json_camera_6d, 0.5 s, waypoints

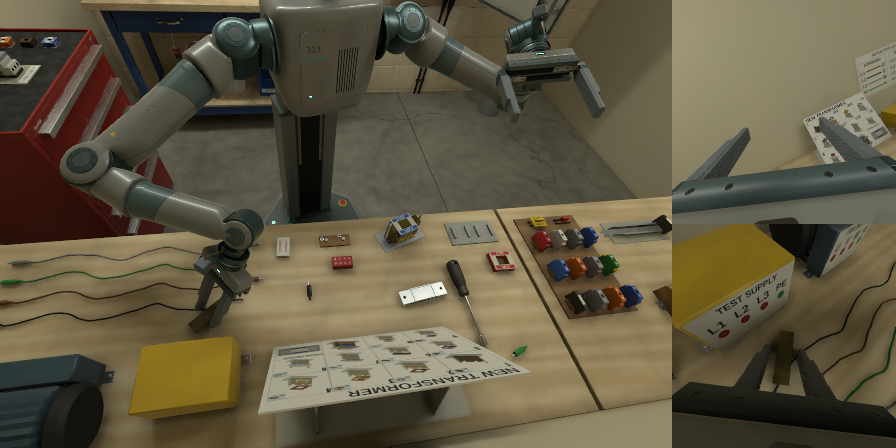R -309 216 748, -45 80 41, -73 -59 35, 50. L 414 -212 585, -9 85 -52, -98 1 19, 128. Base. Camera 775, 6 -57 -82
{"right": {"position": [-0.309, 0.216, 0.748], "rotation": [-0.520, 0.139, -0.843, -0.727, -0.590, 0.351], "gripper": 0.050}, "left": {"position": [0.414, -0.212, 0.585], "rotation": [-0.166, -0.525, -0.835, -0.982, 0.008, 0.190], "gripper": 0.128}, "base": [0.000, 0.000, 0.000]}

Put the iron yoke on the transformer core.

{"right": {"position": [-0.309, 0.216, 0.748], "rotation": [-0.520, 0.139, -0.842, -0.727, -0.589, 0.352], "gripper": 0.015}, "left": {"position": [0.414, -0.212, 0.585], "rotation": [-0.165, -0.526, -0.835, -0.982, 0.007, 0.190], "gripper": 0.128}, "base": [0.000, 0.000, 0.000]}
